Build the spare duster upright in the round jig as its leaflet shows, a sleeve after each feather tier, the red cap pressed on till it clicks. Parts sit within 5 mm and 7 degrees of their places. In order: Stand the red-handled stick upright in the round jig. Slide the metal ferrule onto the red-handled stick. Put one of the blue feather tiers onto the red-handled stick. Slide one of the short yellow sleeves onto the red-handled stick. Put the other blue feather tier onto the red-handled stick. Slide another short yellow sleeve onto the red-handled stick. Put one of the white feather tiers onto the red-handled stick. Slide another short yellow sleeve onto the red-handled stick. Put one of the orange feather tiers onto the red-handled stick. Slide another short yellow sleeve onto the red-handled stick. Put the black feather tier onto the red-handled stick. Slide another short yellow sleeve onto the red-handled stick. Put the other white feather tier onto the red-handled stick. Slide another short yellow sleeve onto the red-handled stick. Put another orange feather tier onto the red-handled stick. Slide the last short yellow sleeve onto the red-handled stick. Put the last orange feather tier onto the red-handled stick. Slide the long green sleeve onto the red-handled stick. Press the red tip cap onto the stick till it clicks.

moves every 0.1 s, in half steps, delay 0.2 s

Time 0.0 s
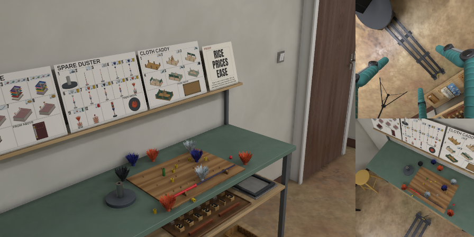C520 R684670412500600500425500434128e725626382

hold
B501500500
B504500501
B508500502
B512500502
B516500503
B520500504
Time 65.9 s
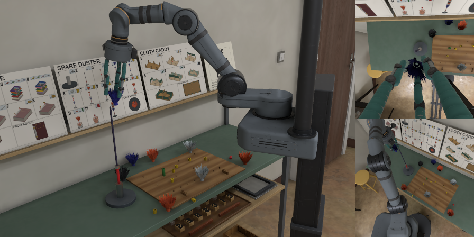C520 R431589586478597507510495599045e504524574

R492502509501500502500
R492500509
R492500506501500502500
R494500505
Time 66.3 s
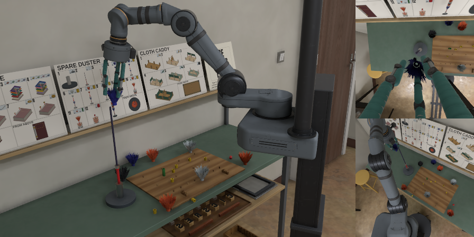C520 R429590587478597507510495599045e503526575

R492500506501500502500
R492500506
R493500508503500500500
R493500508
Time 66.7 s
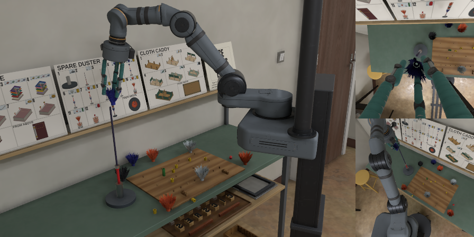C520 R427590589477597508510494599045e502526575

R492500506
R492502506501500502500
R492502506
R494500505
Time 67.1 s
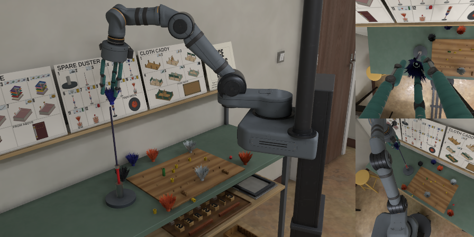C520 R426590590477597509510493599045e500528576

R492500506501500502500
R492500506
R494500505
R495504504
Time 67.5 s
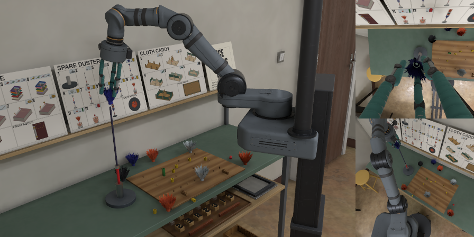C520 R424590592476597510510492599045e499529576

R498510501
R500512500
R500508500
R500506500
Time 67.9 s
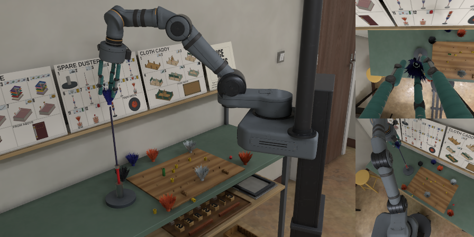C520 R424591592476597510510492599045e499529576

R500506500
R500504500
R500504500
R502504499
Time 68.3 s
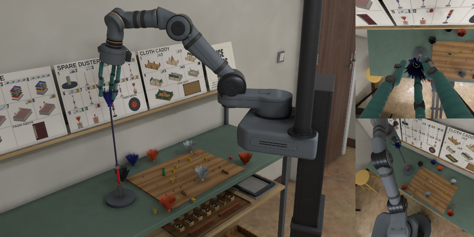C520 R424593592476597510510492599045e499529576

R502504499
R500506500
R498508501
R500508500
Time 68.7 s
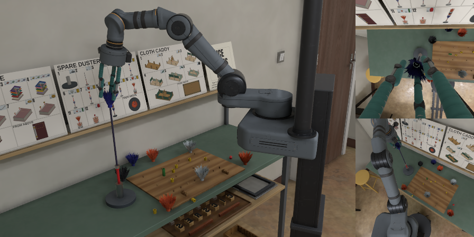C520 R424594592476597510510492599045e499529576

R500508500
R500508500
R500508500
hold
